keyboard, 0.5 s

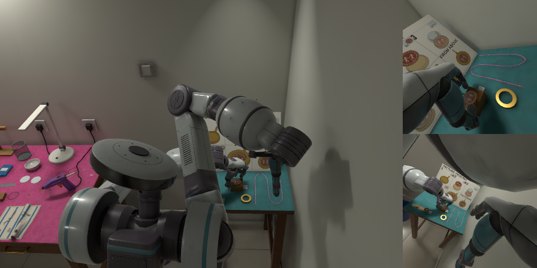R 194 763 751, 0 100 0, 19 0 98, 119, tips 21 -14 152, 30 130 154, 6 130 155. L 85 1107 1063, 0 100 0, -70 0 -71, 30, tips 24 -23 135, 25 -93 136, 8 -54 92. Base. Camera 1145, -5 60 80, 100 8 0

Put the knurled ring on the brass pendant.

L> d1 r11 s4 q1
